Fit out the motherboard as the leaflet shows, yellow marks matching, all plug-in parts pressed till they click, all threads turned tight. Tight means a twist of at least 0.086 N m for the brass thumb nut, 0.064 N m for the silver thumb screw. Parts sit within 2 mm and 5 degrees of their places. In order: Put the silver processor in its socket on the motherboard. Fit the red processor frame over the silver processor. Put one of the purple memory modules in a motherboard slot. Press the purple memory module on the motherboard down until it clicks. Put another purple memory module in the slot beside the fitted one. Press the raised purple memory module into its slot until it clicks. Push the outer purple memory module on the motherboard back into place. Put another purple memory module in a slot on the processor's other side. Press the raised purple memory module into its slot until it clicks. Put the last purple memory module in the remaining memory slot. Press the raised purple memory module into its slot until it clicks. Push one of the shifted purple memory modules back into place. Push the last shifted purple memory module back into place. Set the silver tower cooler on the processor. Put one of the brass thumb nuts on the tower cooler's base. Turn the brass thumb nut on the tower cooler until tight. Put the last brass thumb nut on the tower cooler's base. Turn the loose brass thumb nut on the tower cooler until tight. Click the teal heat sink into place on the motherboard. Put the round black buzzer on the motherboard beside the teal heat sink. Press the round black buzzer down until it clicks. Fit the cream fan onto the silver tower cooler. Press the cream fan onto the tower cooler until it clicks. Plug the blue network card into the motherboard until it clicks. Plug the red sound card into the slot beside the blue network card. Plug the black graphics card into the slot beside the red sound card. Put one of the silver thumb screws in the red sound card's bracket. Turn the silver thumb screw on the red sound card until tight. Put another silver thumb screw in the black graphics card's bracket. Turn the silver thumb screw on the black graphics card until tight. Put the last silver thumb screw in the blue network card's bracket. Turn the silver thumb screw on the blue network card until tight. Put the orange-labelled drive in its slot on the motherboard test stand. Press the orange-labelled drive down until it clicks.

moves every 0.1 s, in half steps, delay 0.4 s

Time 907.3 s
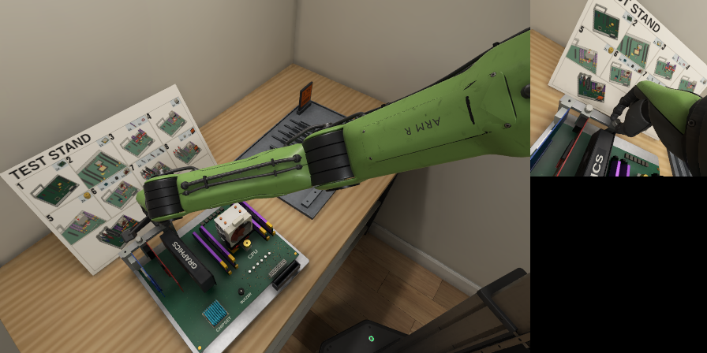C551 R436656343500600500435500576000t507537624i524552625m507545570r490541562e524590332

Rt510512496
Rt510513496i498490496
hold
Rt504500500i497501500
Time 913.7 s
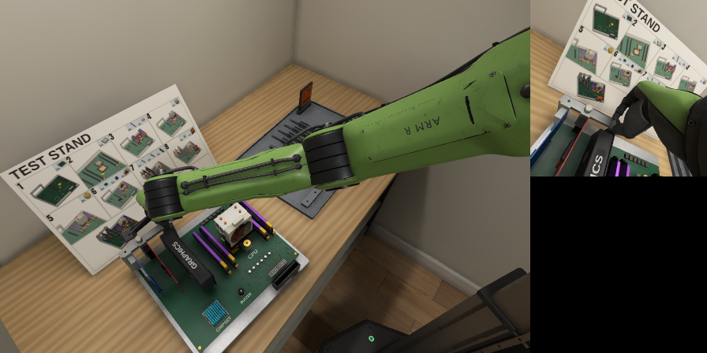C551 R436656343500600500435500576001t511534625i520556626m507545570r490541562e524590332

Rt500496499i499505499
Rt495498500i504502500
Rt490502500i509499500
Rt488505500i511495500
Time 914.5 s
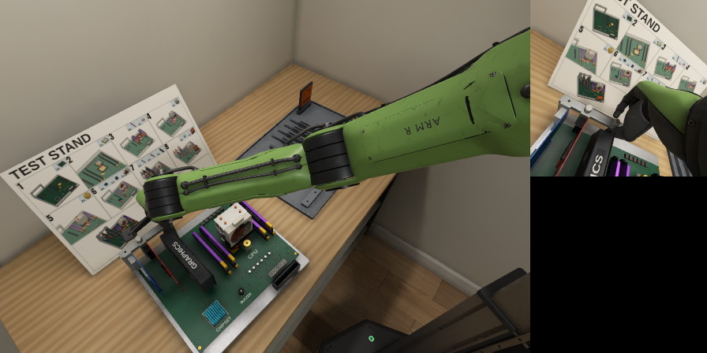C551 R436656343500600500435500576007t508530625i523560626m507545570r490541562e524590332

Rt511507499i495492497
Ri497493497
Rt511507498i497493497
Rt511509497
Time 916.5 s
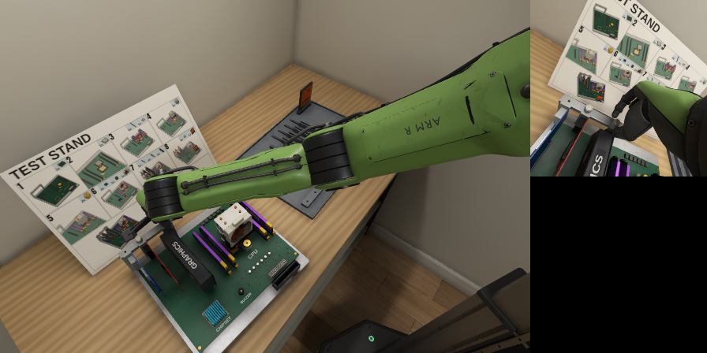C551 R436656343500600500435500576006t506531625i525559625m507545570r490541562e524590332

Ri496493498
hold
Rt510508498i496493497
Rt510509497i496492496
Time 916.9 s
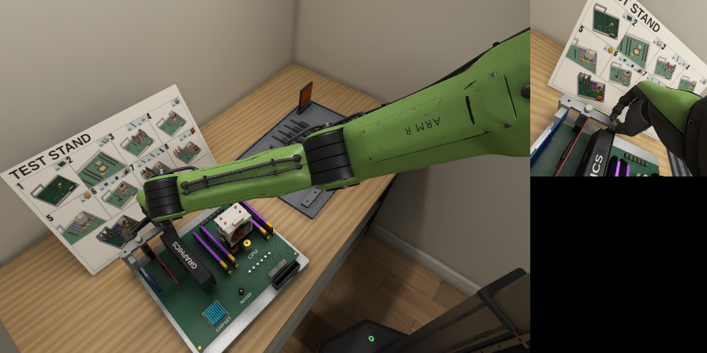C551 R436656343500600500435500576000t506538624i525551624m507545570r490541562e524590332

Rt511510496
Rt511511496i497491495
Rt510512496
Rt509513496i498489496
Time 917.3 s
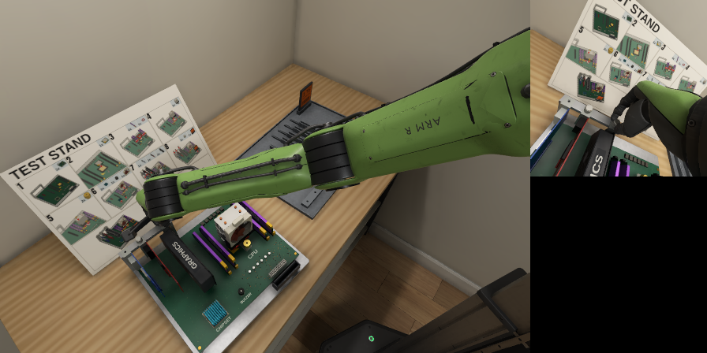C551 R436656343500600500435500576000t508535625i523553626m507545570r490541562e524590332

Rt503500500i497501500
Rt503498500i498503500
Rt502495500i499505500
Rt500496500i501503500
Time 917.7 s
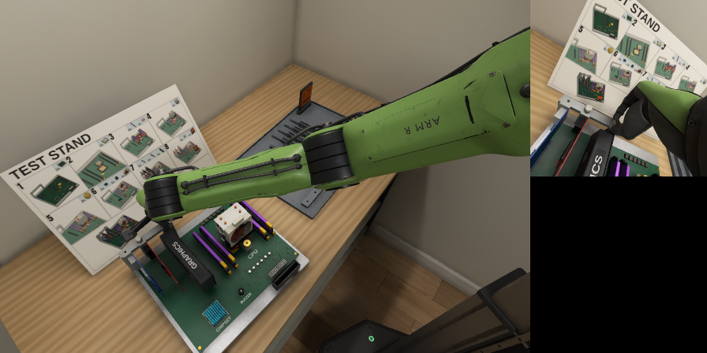C551 R436656343500600500435500576002t513534624i518556625m507545570r490541562e524590332

Rt494499500i505501500
Rt490503500i510498500
Rt489506500i511495500
Rt493507500i507494500
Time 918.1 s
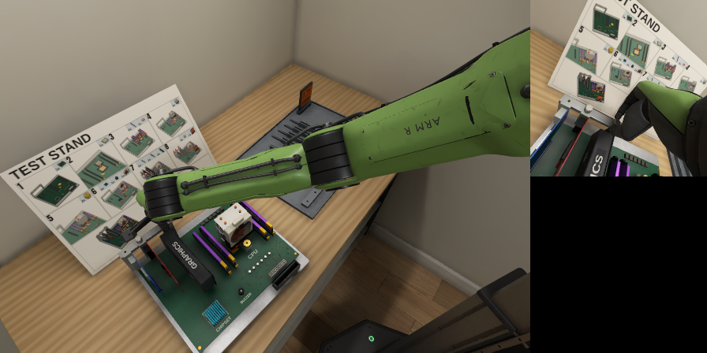C551 R436656343500600500435500576006t516531625i516560625m507545570r490541562e524590332

Rt500508499i500492498
Rt508511498i495489497
Rt510511498i493488496
Rt511507499i496493498
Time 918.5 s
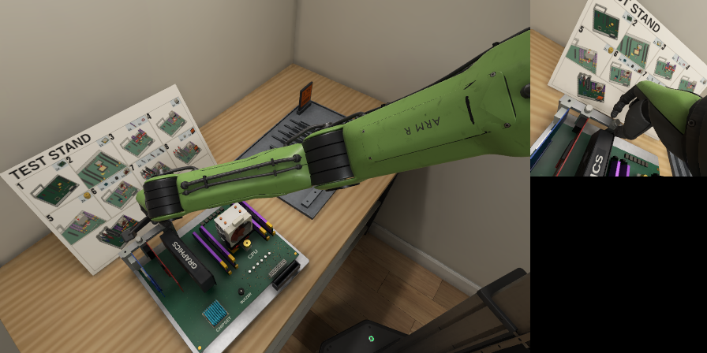C551 R436656343500600500435500576005t506532625i526559626m507545570r490541562e524590332

hold
Rt510507498i497493497
Rt510508497i496493496
Rt511509497i496492496
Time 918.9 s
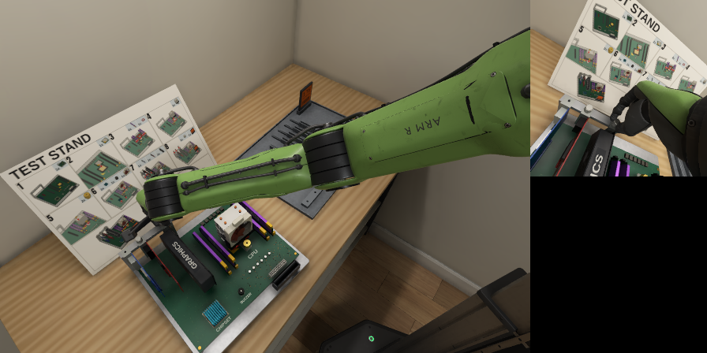C551 R436656343500600500435500576000t507538624i524552625m507545570r490541562e524590332

Rt511511496
Ri498490496
Ri498489496
hold
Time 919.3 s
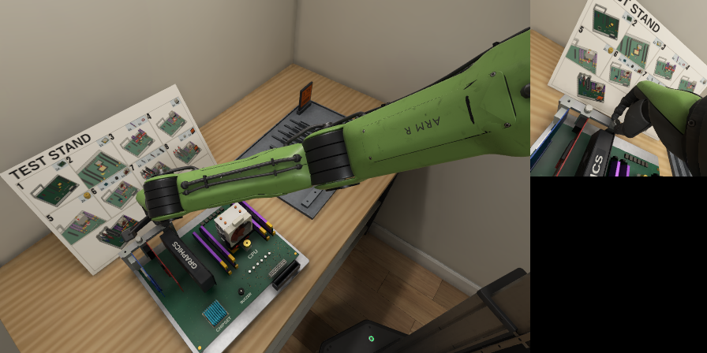C551 R436656343500600500435500576000t508536625i522554626m507545570r490541562e524590332

Rt502499500i498502500
Rt501496500i499505500
Rt500496499
Rt496497499i503503499
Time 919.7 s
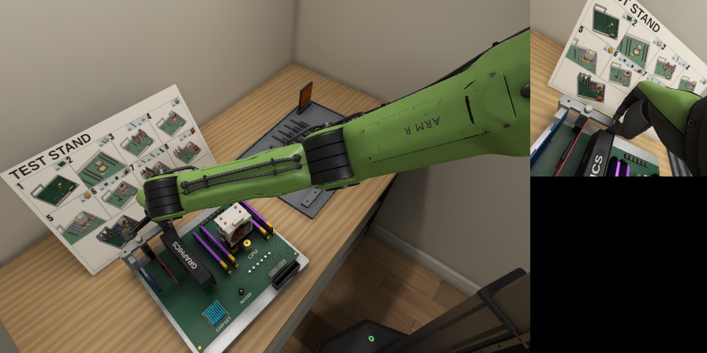C551 R436656343500600500435500576002t515533625i517557626m507545570r490541562e524590332

Rt491501500i508499500
Rt489505500i511496500
Rt490506500i509494500
Rt498507500i503493499
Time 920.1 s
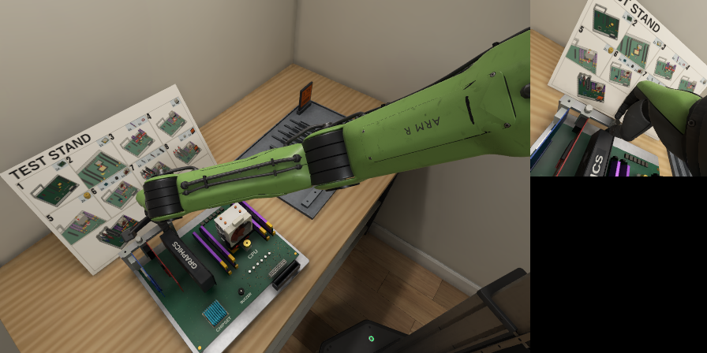C551 R436656343500600500435500576008t516530624i516561626m507545570r490541562e524590332

Rt505510499i496490498
Rt510512498i493488496
Rt511507499i495492497
hold
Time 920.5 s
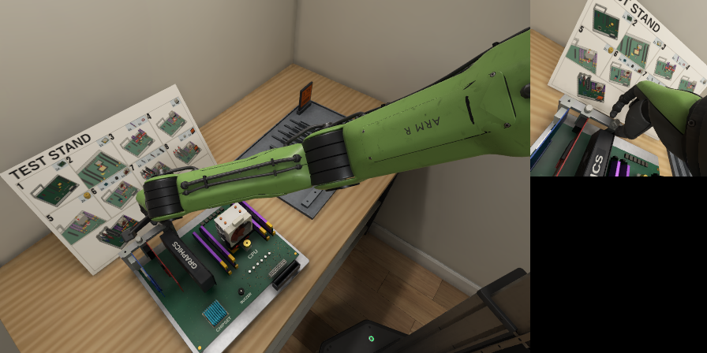C551 R436656343500600500435500576002t503534624i528557625m507545570r490541562e524590332

Rt511507498i497493497
hold
Rt510510497i496492496
Rt510511497
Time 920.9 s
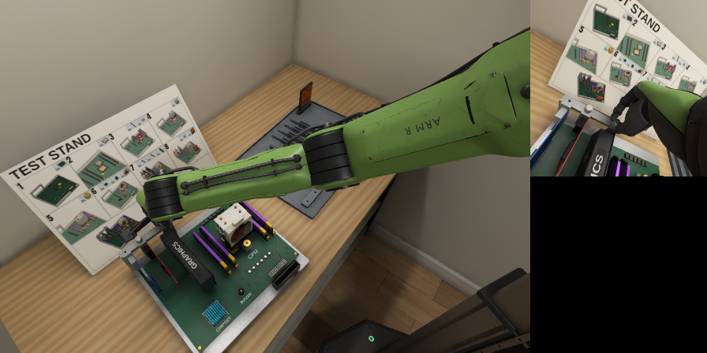C551 R436656343500600500435500576000t506537624i524552625m507545570r490541562e524590332

Rt510512496i497490496
Ri498489496
hold
Rt503500500i498501500
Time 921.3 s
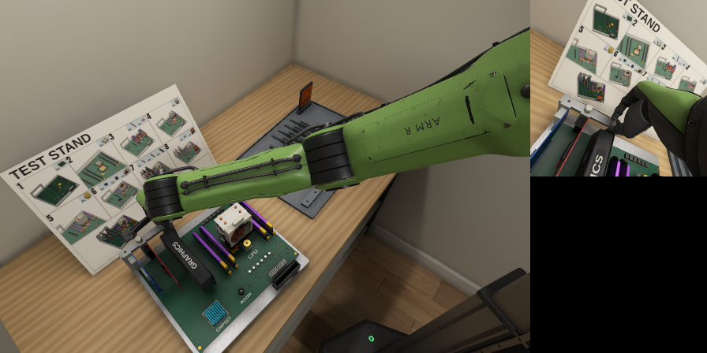C551 R436656343500600500435500576000t510535625i521555625m507545570r490541562e524590332

Rt502497499i499503499
Rt501495499i499505499
Rt499497499i502503499
Rt493499500i506501500
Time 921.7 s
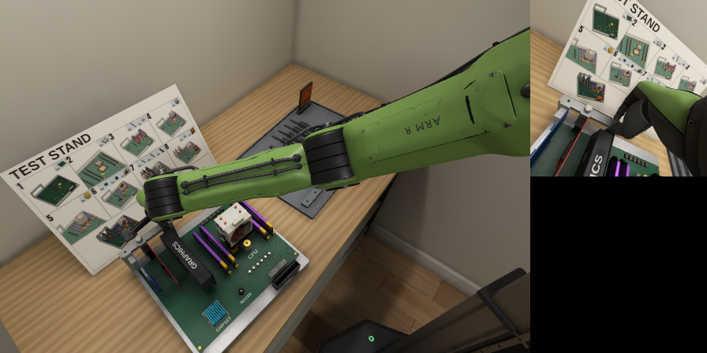C551 R436656343500600500435500576002t515534625i517557626m507545570r490541562e524590332

Rt489503500i510497500
Rt489506500i510495500
Rt494507500i505494500
Rt502509500i499492499
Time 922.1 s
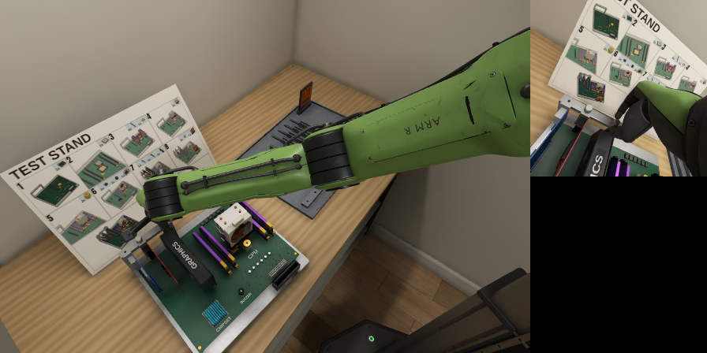C551 R436656343500600500435500576009t515529624i517561625m507545570r490541562e524590332

Rt509511499i495488497
Rt510511498i494488496
Rt511507499i496493498
hold
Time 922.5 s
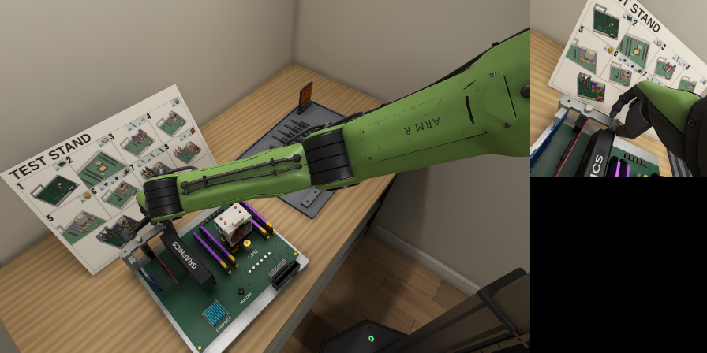C551 R436656343500600500435500576000t503535624i528556625m507545570r490541562e524590332

Rt511508498i497493497
Rt511509497i496493496
Ri496492496
Rt511511496i496491496
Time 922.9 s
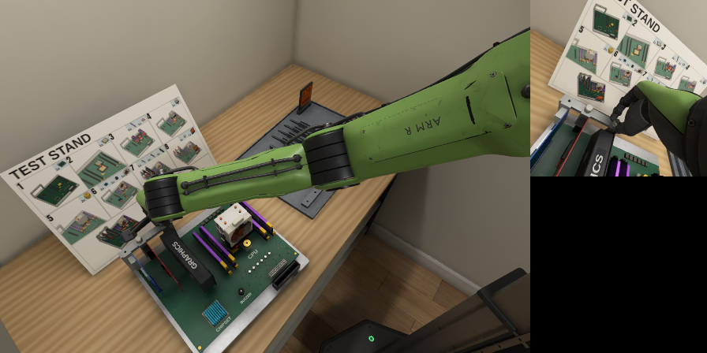C551 R436656343500600500435500576000t506537625i524552625m507545570r490541562e524590332

hold
Rt509513496i498489496
hold
Rt503498500i498503500
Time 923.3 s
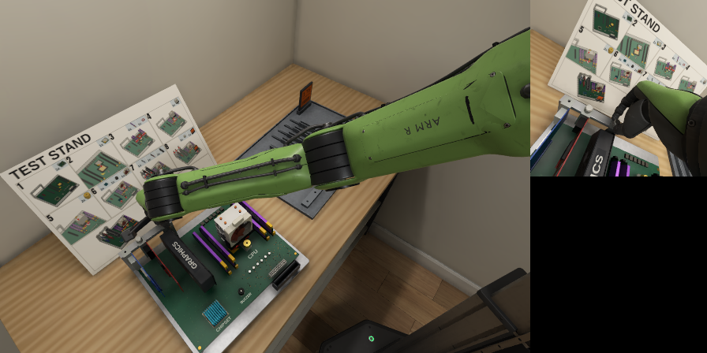C551 R436656343500600500435500576000t509535625i521555625m507545570r490541562e524590332

Rt502495499i499505499
Rt500496499i500505499
Rt496498500i505502500
Rt490502500i509499500
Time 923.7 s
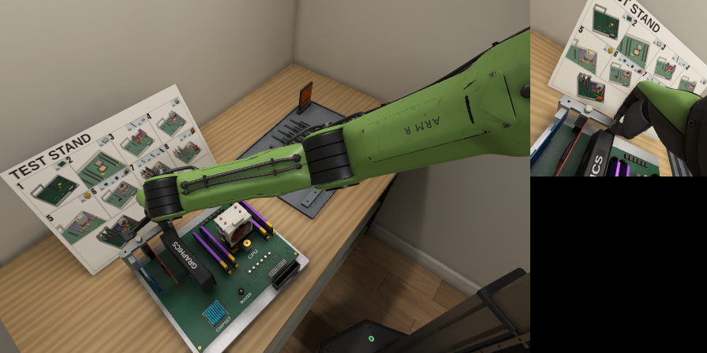C551 R436656343500600500435500576003t514533625i516557626m507545570r490541562e524590332

Rt489505500i511495500
Rt492507500i507494500
Rt499508499i501492499
Rt506510499i496490498
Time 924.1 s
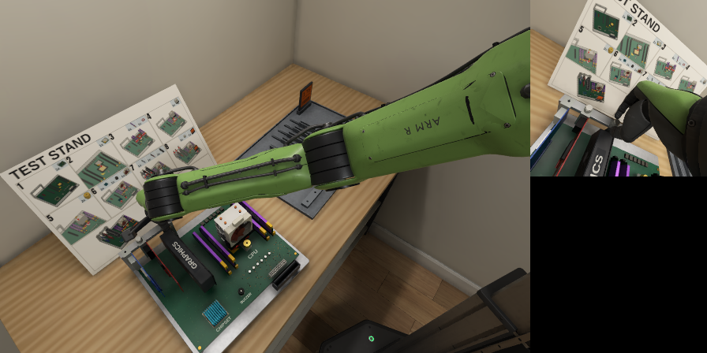C551 R436656343500600500435500576009t514529624i517561625m507545570r490541562e524590332

Rt510511498i494488496
Rt511507500i496493498
Rt511507499
Rt511507498i497493497
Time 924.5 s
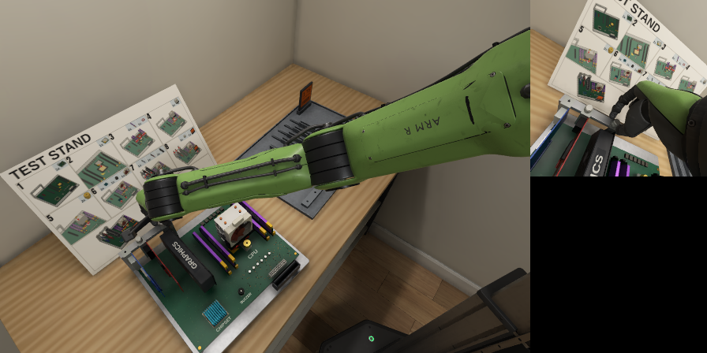C551 R436656343500600500435500576000t504537624i527553625m507545570r490541562e524590332

Rt511508497i496492496
Rt511509497
Rt510511496i496491495
Rt510512496
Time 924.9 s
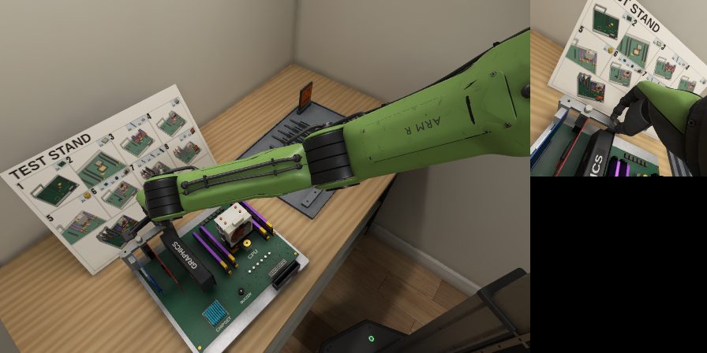C551 R436656343500600500435500576000t507537625i524553626m507545570r490541562e524590332

Ri497489496
hold
Rt503499500i498501500
Rt501496500i500504500
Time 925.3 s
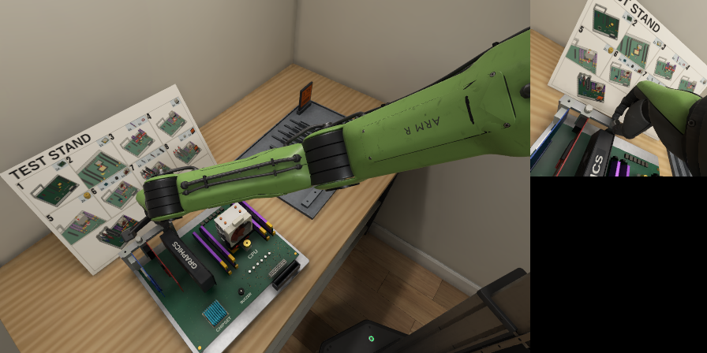C551 R436656343500600500435500576001t511534624i520556625m507545570r490541562e524590332

Rt501495500i500505500
Rt497497500i503503500
Rt492500500i507500500
Rt488504500i510496500
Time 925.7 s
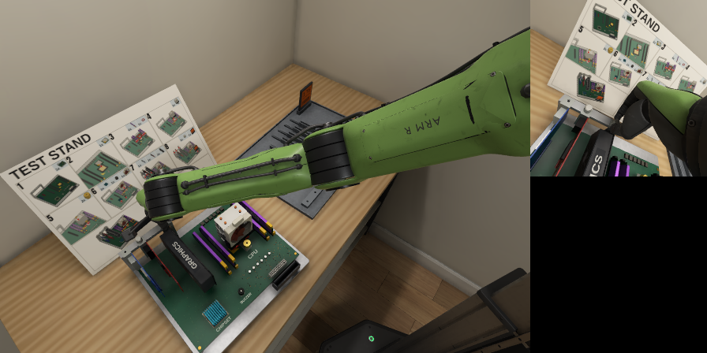C551 R436656343500600500435500576004t516532625i516558626m507545570r490541562e524590332

Rt490507500i510494500
Rt496508499i504493499
Rt504510499i498491498
Rt509511498i494488496
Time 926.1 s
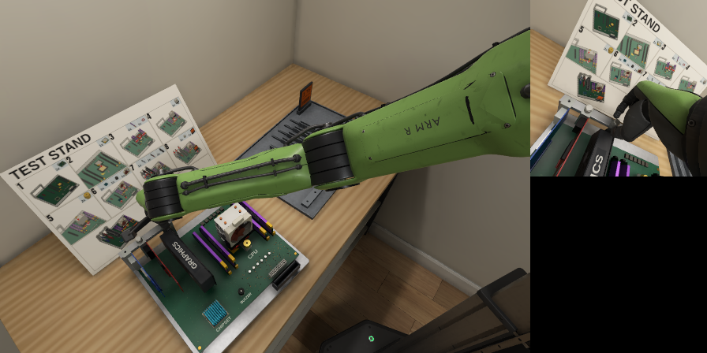C551 R436656343500600500435500576009t510529625i521561626m507545570r490541562e524590332

Rt512507499i495491497
hold
Rt510507498i496493497
Rt510508498
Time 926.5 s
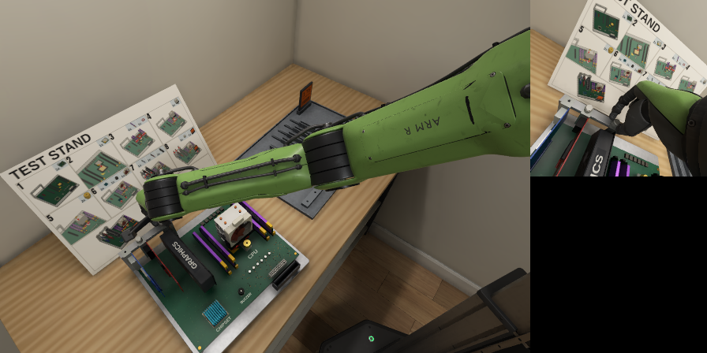C551 R436656343500600500435500576000t505537624i526552625m507545570r490541562e524590332

Rt511509497i496492496
Rt511510497i496492496
Rt511511496
Rt510512496i497490496
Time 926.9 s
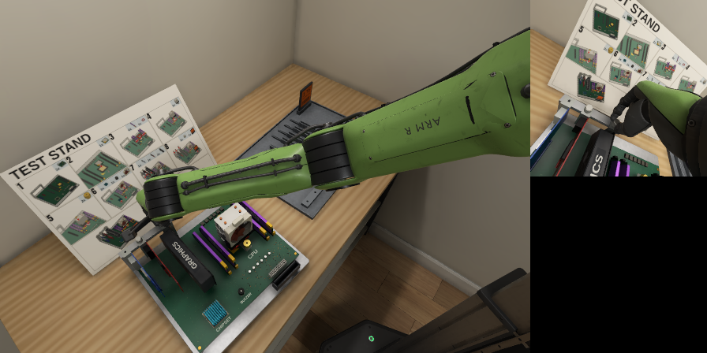C551 R436656343500600500435500576000t507536625i524552625m507545570r490541562e524590332

hold
Rt503500500i497501500
Rt502498500i499503500
Rt501496499i500505499
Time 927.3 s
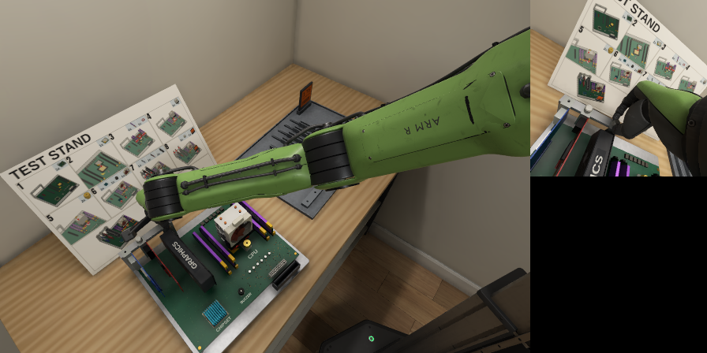C551 R436656343500600500435500576002t512534625i519556626m507545570r490541562e524590332

Rt499497499i502504499
Rt494498500i506502500
Rt489502500i509498500
Rt488506500i510494500
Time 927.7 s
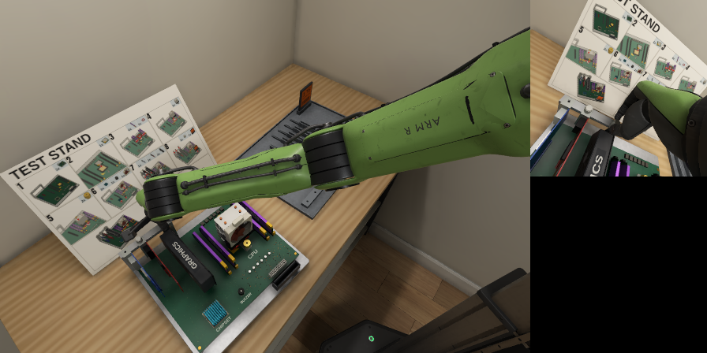C551 R436656343500600500435500576005t516532625i516559626m507545570r490541562e524590332

Rt493507500i506493500
Rt501509499i500492499
Rt508511498i495489497
Rt510511498i494488496
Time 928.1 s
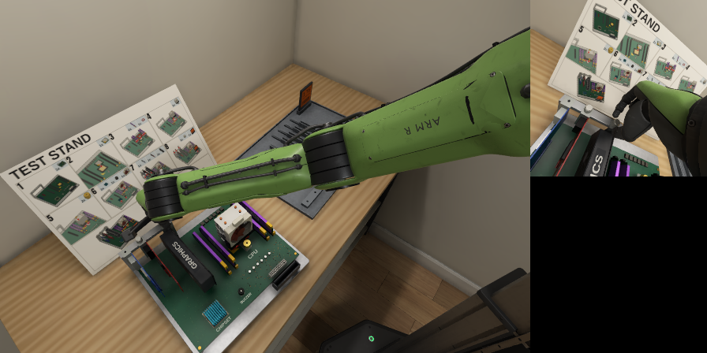C551 R436656343500600500435500576007t508530624i524560625m507545570r490541562e524590332

Rt511507500i496493498
Rt510507499
Rt511507498i496493497
Rt511508497i496492496
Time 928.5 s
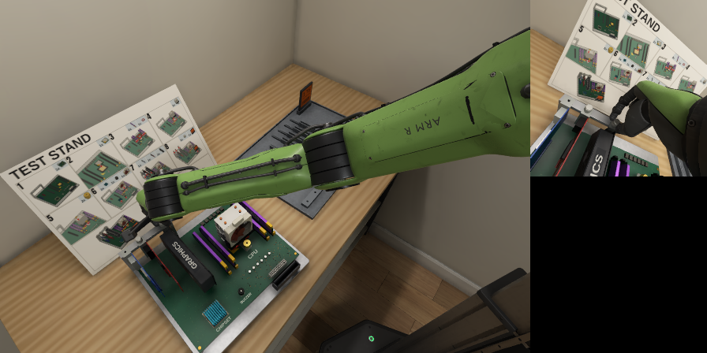C551 R436656343500600500435500576000t506538624i525552625m507545570r490541562e524590332

Rt511509497i496491496
Rt510511496i496491495
Rt510512496
hold
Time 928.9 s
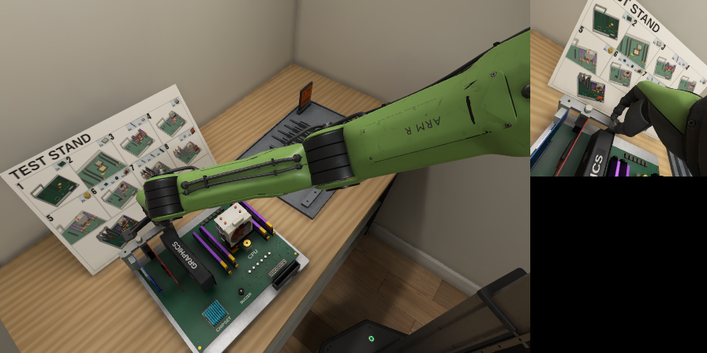C551 R436656343500600500435500576000t508536625i523553626m507545570r490541562e524590332

Ri500488496
Rt502499499i498502500
Rt501496500i498504500
Rt501495500i500505500
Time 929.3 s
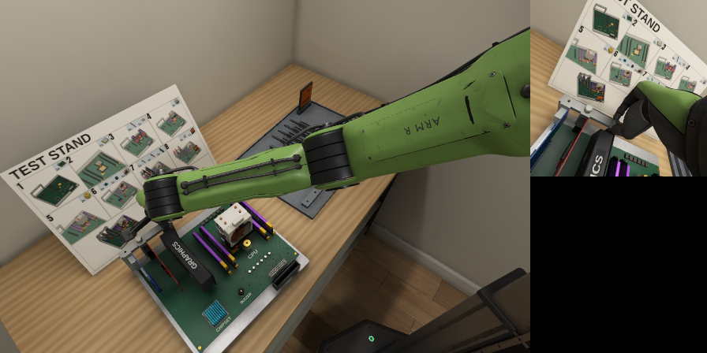C551 R436656343500600500435500576002t513534625i518557625m507545570r490541562e524590332

Rt497497500i504503500
Rt491501500i508499500
Rt488505500i511495500
Rt490506500i509494500
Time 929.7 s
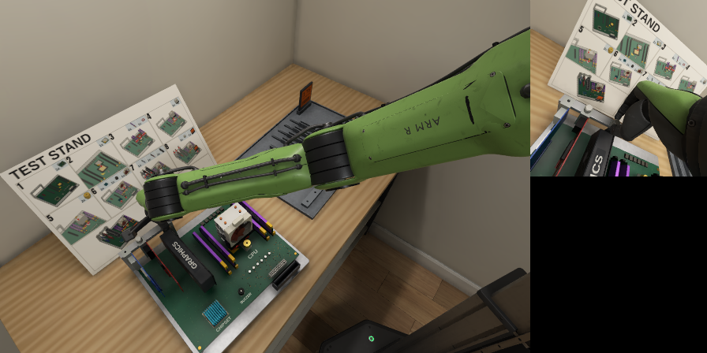C551 R436656343500600500435500576006t516531624i516560625m507545570r490541562e524590332

Rt498508499i503493499
Rt505510499i496490498
Rt510512498i493488496
Rt511507499i495492497
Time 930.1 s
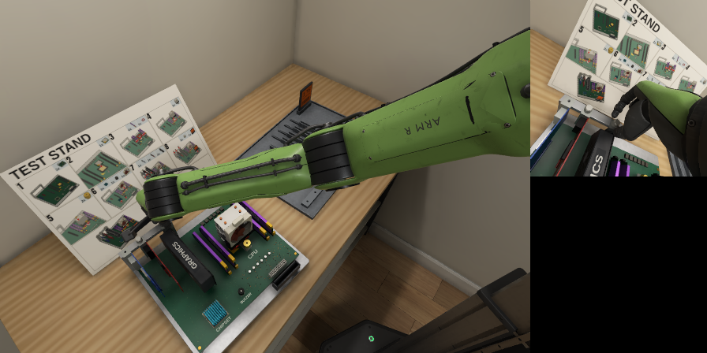C551 R436656343500600500435500576005t505532625i526559626m507545570r490541562e524590332

hold
Rt511507498i497493497
Rt511508498i497493497
Rt511509497i496492496
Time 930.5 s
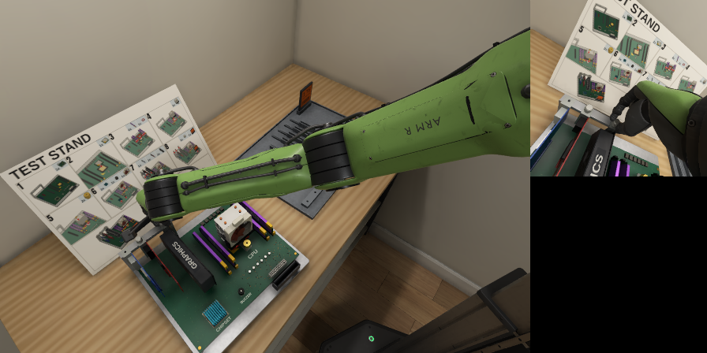C551 R436656343500600500435500576000t506538624i524552625m507545570r490541562e524590332

Rt511510497
Rt510511496i496490495
Rt509513496
Ri499489496
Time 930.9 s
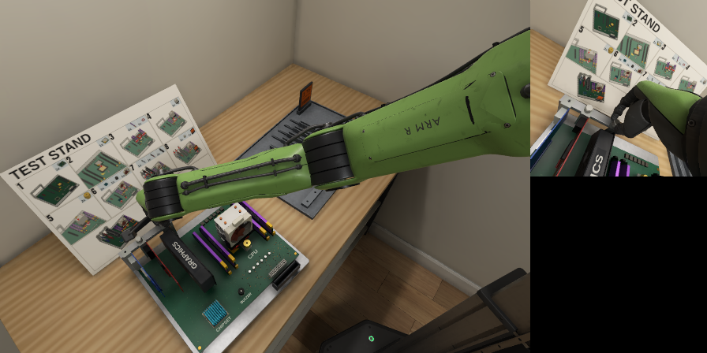C551 R436656343500600500435500576000t508535624i523554625m507545570r490541562e524590332

Rt503500500i499501500
Rt502497499i499504500
Rt501496500i499505500
Rt498497500i502503500
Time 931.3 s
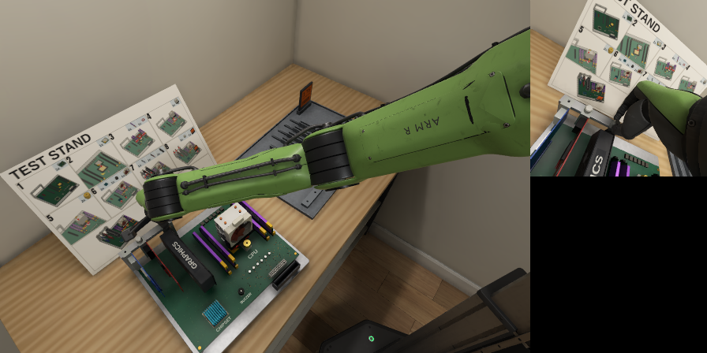C551 R436656343500600500435500576002t514533625i516557625m507545570r490541562e524590332

Rt493499500i507501500
Rt489503500i510497500
Rt489506500i510494500
Rt494507500i505493500
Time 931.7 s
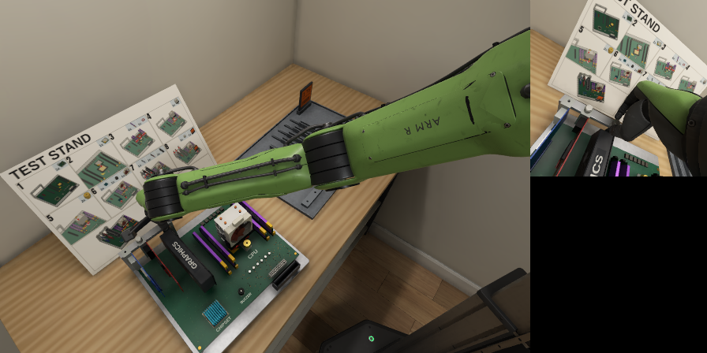C551 R436656343500600500435500576008t516530624i516561625m507545570r490541562e524590332

Rt503509499i499491498
Rt509511498i494488496
Rt510511498i494489496
Rt511507499i496493498
